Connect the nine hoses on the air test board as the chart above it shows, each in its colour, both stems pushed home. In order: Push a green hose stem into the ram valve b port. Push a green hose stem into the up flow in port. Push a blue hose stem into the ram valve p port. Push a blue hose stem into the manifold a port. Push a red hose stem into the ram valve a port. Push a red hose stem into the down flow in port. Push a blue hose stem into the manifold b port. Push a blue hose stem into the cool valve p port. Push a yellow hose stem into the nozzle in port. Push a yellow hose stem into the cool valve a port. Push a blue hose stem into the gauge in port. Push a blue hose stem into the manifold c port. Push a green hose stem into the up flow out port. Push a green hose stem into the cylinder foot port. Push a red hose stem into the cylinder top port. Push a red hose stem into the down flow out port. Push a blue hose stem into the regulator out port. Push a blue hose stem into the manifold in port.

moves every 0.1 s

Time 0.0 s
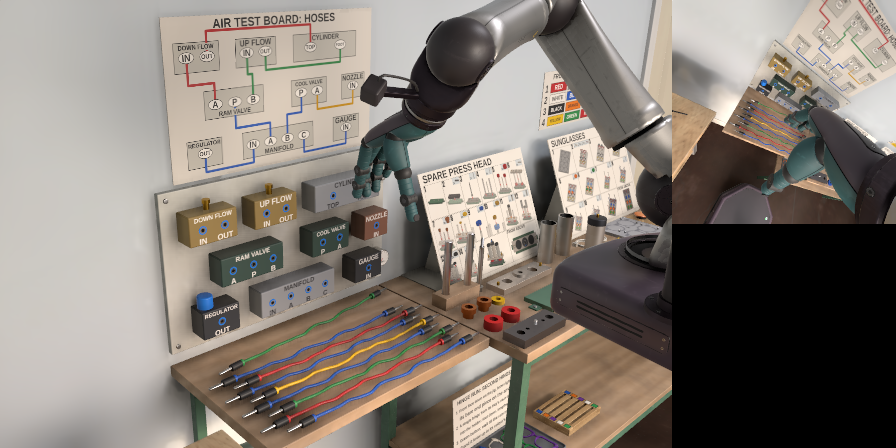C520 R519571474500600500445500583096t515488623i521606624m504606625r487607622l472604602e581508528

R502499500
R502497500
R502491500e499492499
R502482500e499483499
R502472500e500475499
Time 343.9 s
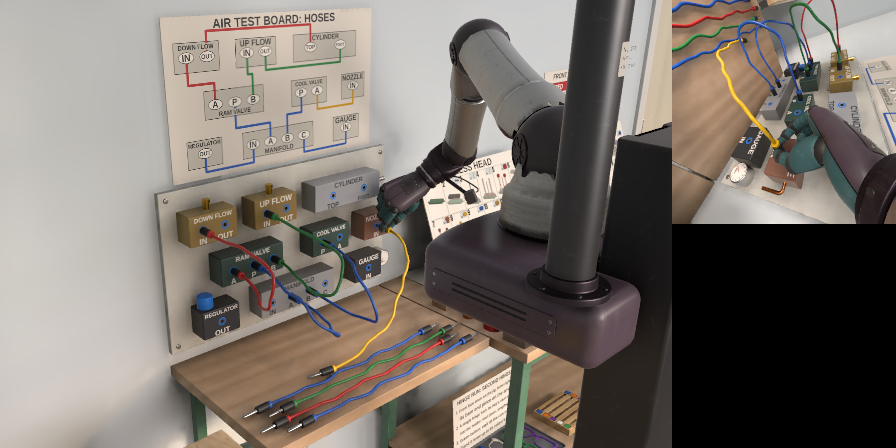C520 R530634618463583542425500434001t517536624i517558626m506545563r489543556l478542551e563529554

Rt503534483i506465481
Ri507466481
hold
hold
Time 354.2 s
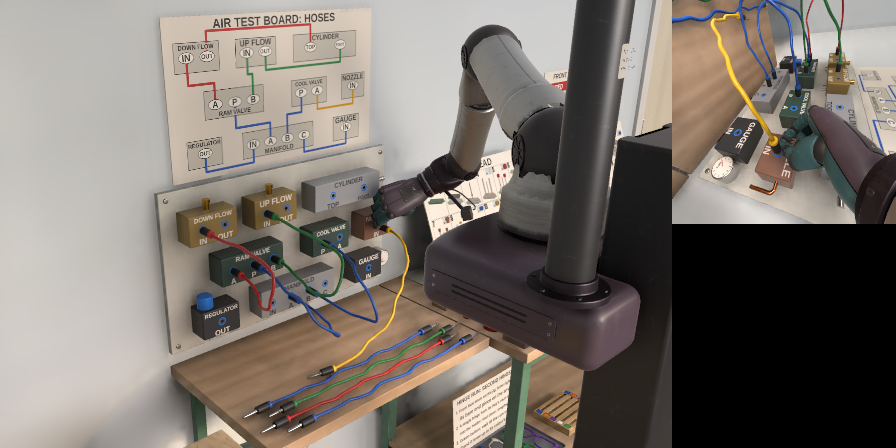C520 R525635621451569553426499433000t509552618i517553623m507544565r490542558l479541553e568532555

hold
Rt506491506i499506502
Rt506496502i501491498m500501502r500500501l500500501
Rt506498501i501488496m500500501
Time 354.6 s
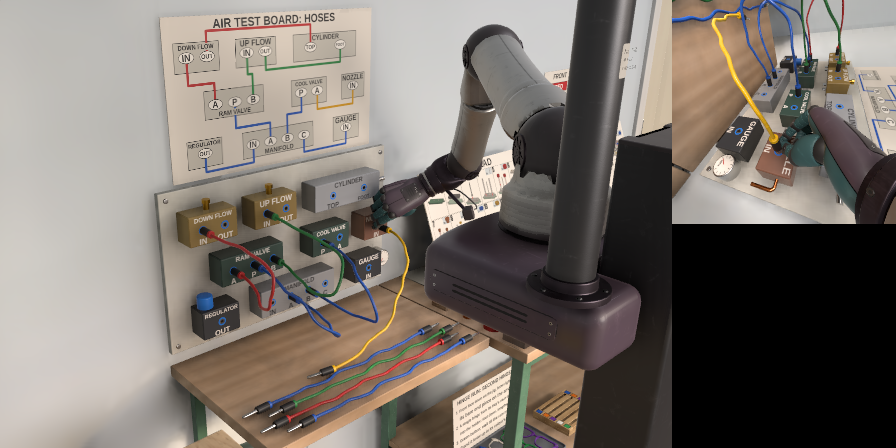C520 R526634621452569553426500433000t510553620i516559625m506543573r490540566l479539559e569532555

Rt505491503i500494498
Rt505481505i499503500m500500501r500500501
Rt505477505i499507500m500500502l500500501
Rt505477505m500500501
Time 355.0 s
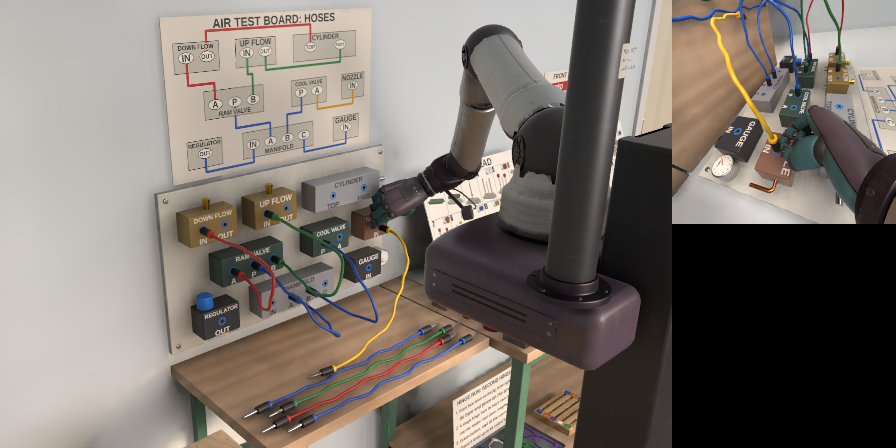C520 R526634621451569553426500433000t512547619i516561625m506544574r490540566l478539560e568532555

Rt505475506
Rt505474506
Rt506472506i499504501
Rt506469506
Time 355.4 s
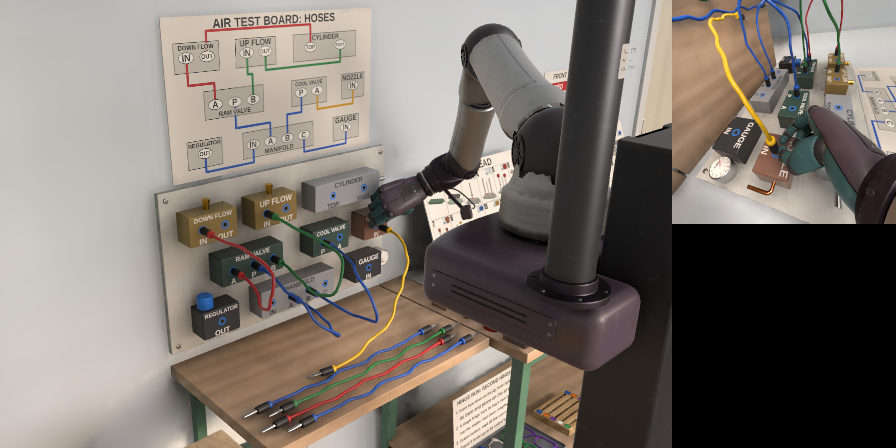C520 R525634621451569553426499433000t513543620i516562625m506544574r490540566l478539560e568531555

Rt507468506
R505504504t507469505i499503501
R502501499t500500501i499500500
R502499496t496513499
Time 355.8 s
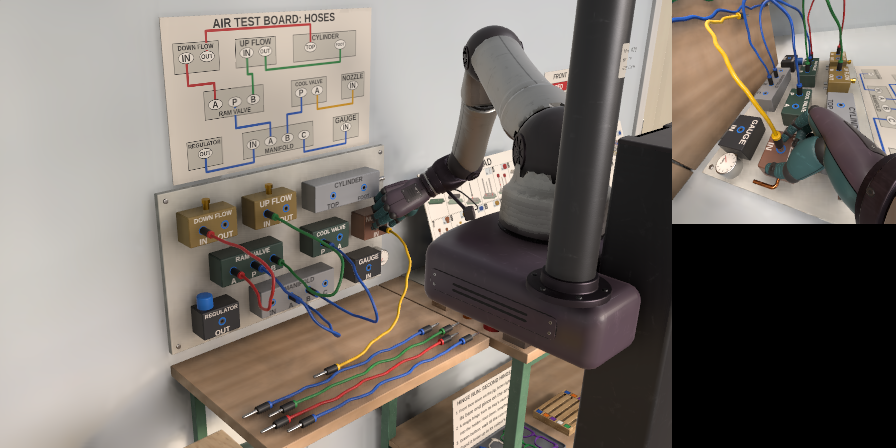C520 R527635622452569554425500433025t519515626i515565626m506544574r490540566l478539560e569532555

R503499494t496517499
R504499492i500499500
R506499491t499505499
R506499491
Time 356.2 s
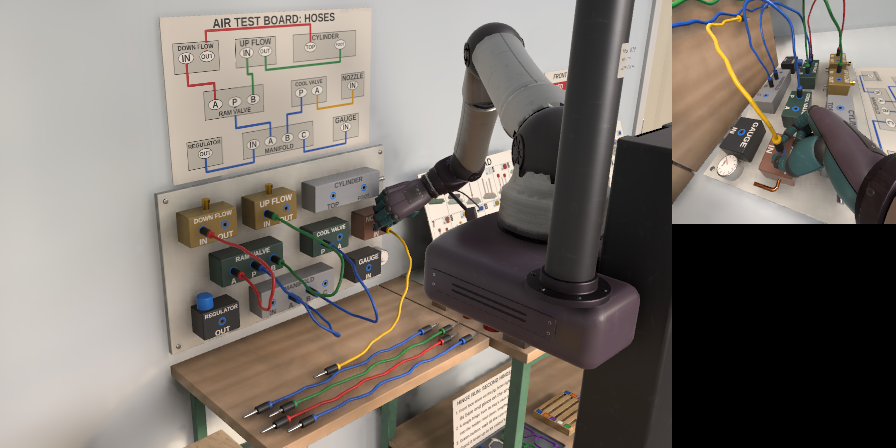C520 R528635620452569554425500434010t515529625i515564626m506543574r490540566l478539560e569531555

R505500491
R505500492
R504500492
R504500493
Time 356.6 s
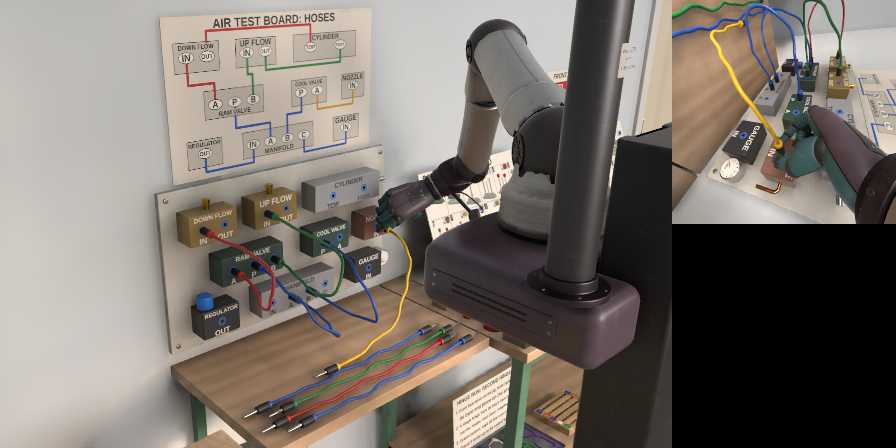C520 R529635618452569554425500434010t515529624i515564626m506543574r490540566l478539560e570529555

hold
hold
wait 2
Rt500504500i501495500
hold
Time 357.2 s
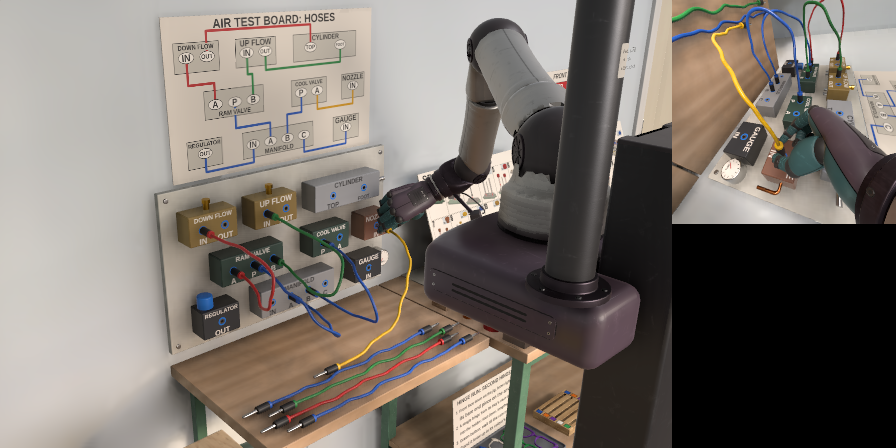C520 R530635617452569554425500434009t515530624i515563626m506543574r490540566l478539560e570529554

Rt500504500i501494500
Rt500504500i500494500
Rt500504499i500495498l501500499
Rt502519493i503481492m500500498r500500498l501501498
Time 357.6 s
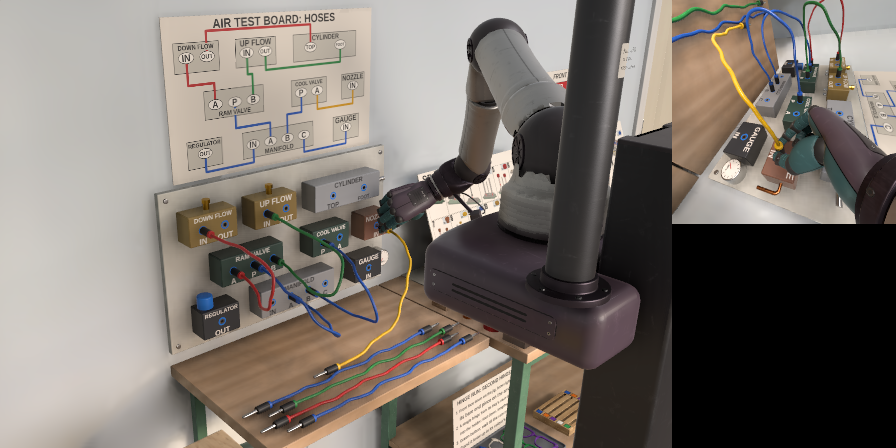C520 R530635617452569554425500434004t515532625i516559626m506543574r490540566l478539560e570529554

Rt504532485i507469483m500500497r500500497l501500497
Rt505537481i508465480m500500497
Ri508465479m500500497r500500497l500500497
Rm500500497r500500497
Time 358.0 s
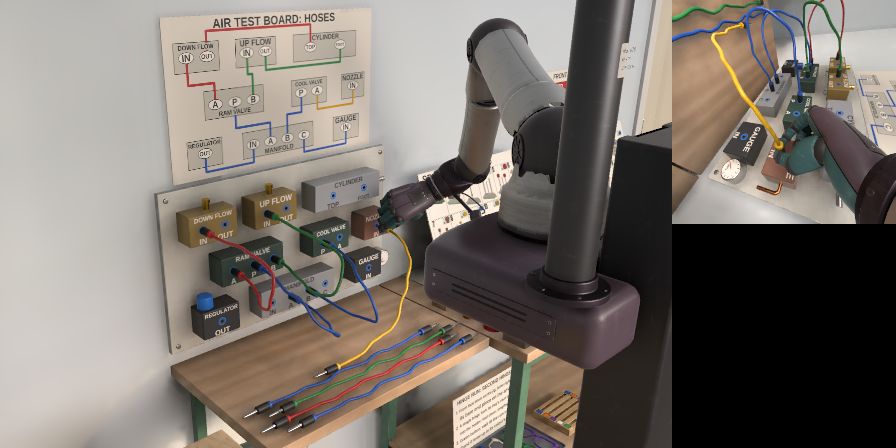C520 R530635617452569554425500434001t515535624i516558625m506544571r490540564l479539557e570529554

Rm500500497l501500498
Ri508464479m500500497r500500497l501501498
R500499499
R499498501m500500497r500500497l500500498
R498498504m500500497l500500498
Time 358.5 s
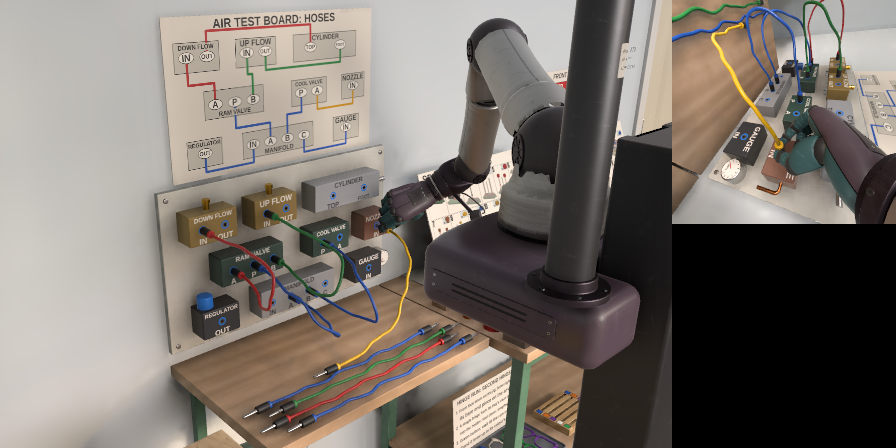C520 R530635617452569554425500434001t515535624i516558625m506544567r491540559l479540553e570529554

R496497506
R494497509t504535482m500500497r499501498l500501499
R492497511
R490498512
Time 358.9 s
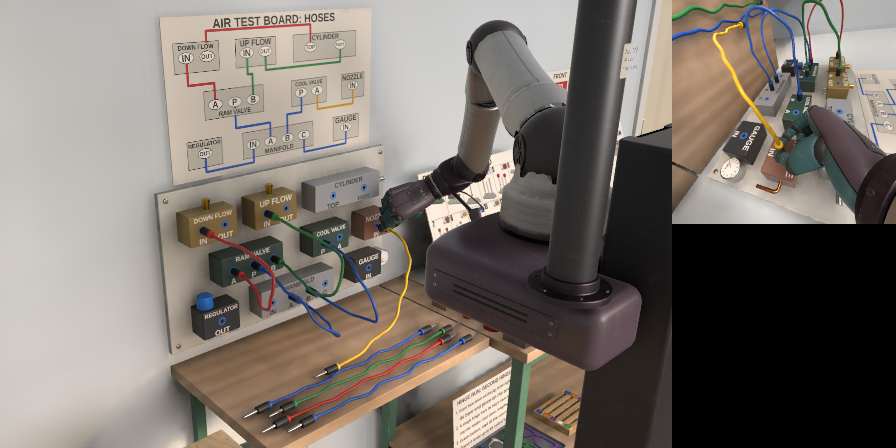C520 R530635618452570553425500433001t516535624i516558625m506544563r490541557l479541552e570530555

R489498513m500501499r500502499l500501499
R489498514
hold
hold
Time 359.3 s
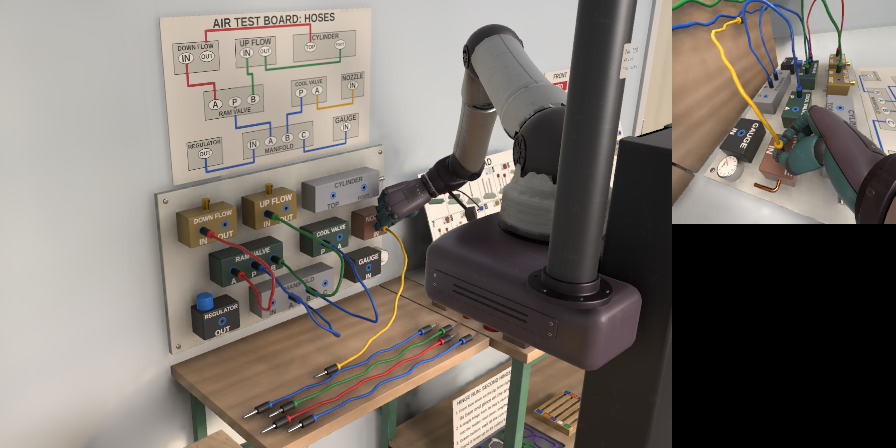C520 R528635620452570553426499433001t517535624i516558625m506545563r490542556l478542551e569531555

hold
hold
R496498505t502522491i504477490
R497498504t500504499i500496499
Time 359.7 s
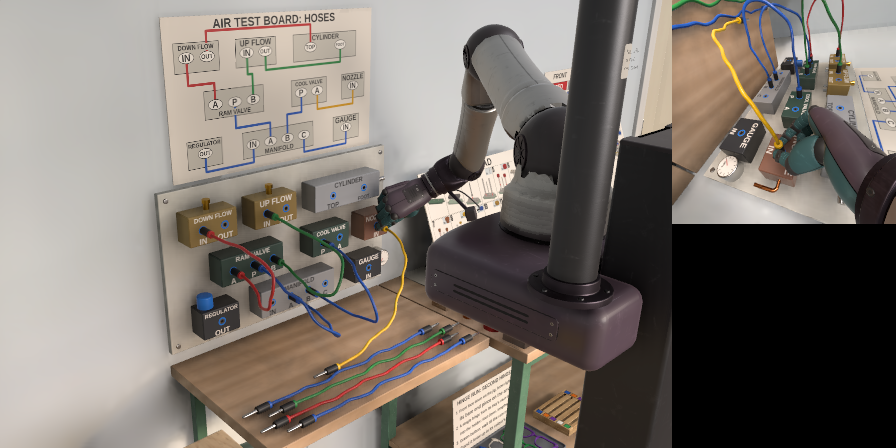C520 R528635620452570553426500433002t517535624i516558625m506545562r490542556l478542551e569532555

R499498503t500498500i500502500
R501498500t499496500i500503500
R506494494t499495500i500504500
R511488487
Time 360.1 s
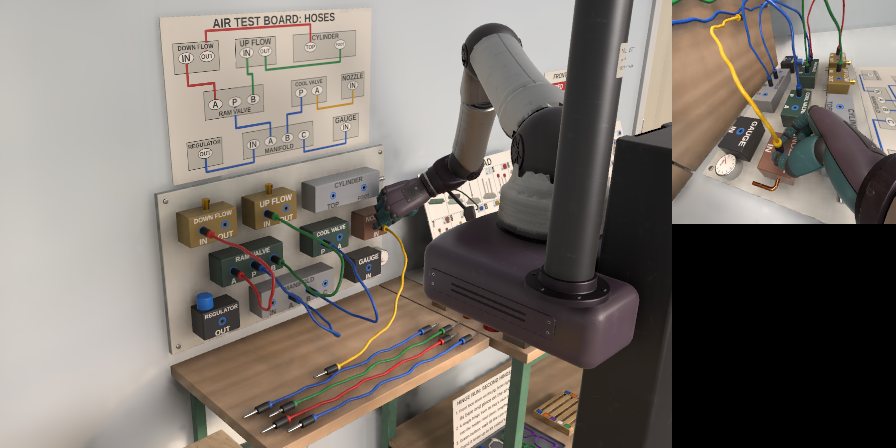C520 R527634621452569554425500433008t517531624i516563626m506545563r490542556l478542551e569531555

R515481479i500502500e510472492
R516479469t499499500m500499505r500500503l500500503
R511481455m500499504r500499504l500499503
R505485441i499500500m500499508r500498507l501498506
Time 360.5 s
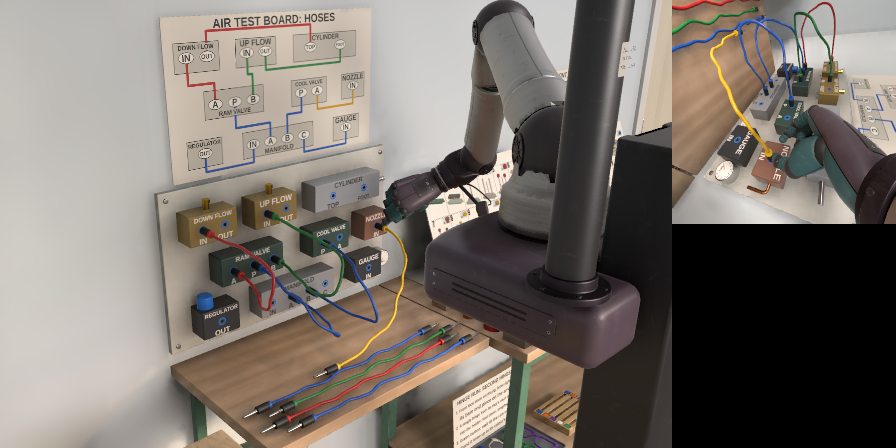C520 R532629611452569554425500434010t516529624i516564626m506544566r490542559l478541553e572521552

R498491431499501499500t499500501m500500505l500499504
R493496426498502498500r500500504l500500503
R491499427495507496500m500500502r500500502l500500502
R490501431491511494500m500500502r500500502
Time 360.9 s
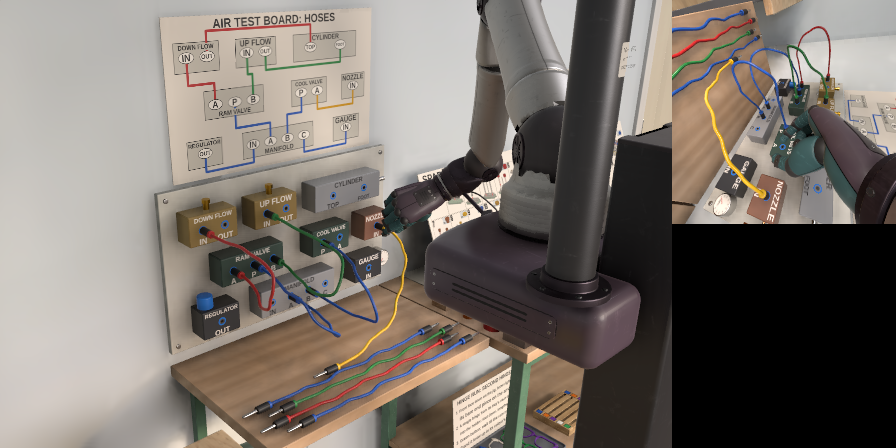C520 R531627590456571554423500437010t515529625i515564626m506544571r490541564l478540558e572509546

R491502441488515492500m500500502
R492503450486518491500m500500502l500500501
R492504458485519491500m500500502r500500501e488480485
R493506462484520492500l500499501
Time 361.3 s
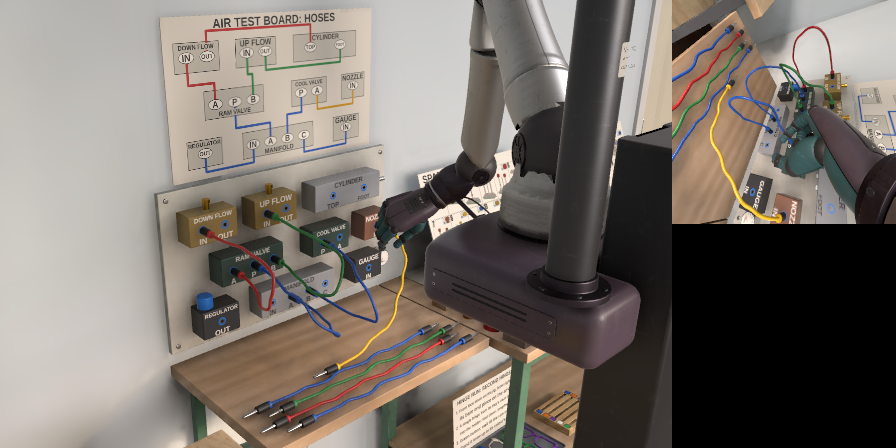C520 R529629574473582550412500452010t515529625i515564626m507543574r490540566l478540559e568501541

R492508464483520493500
R493511465483520493500
R492513466483520494500
R492516468483520495500
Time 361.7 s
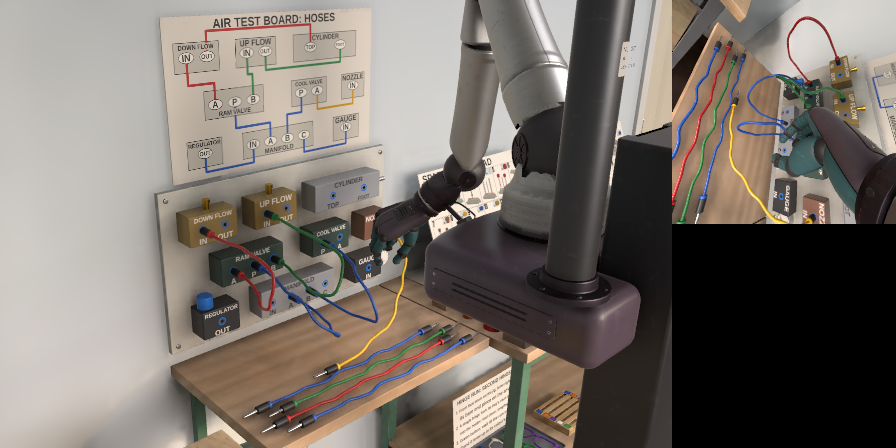C520 R527633564489592539404500472010t515529625i515564626m507544574r490540566l478539559e564498538

R491518469482520496500
R492521470482521497500
R492522471482520498500
R492524472482520499500
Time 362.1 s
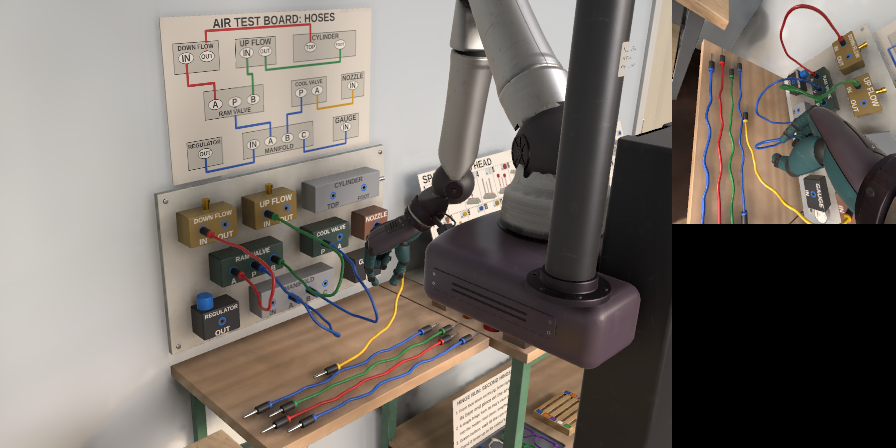C520 R525639554498598522400500494010t515529625i515564626m507544574r490540566l478539559e561501540

R492525474482520500500
R491525475483520501500
R491526477483520502500
R492526478483521503500
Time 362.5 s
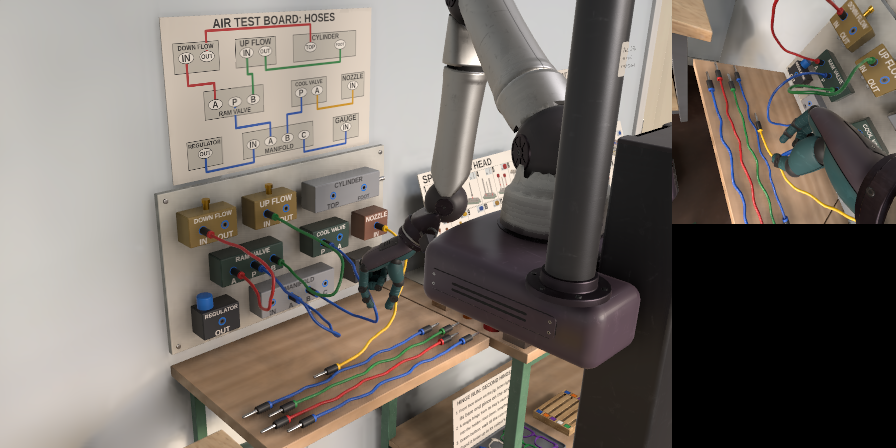C520 R522648546500600503401500515010t515529625i515564626m507544574r490540566l478539559e559507544

R491527480483521504500
R491526481483521505500
R490526484483520506500
R490525486483520507500
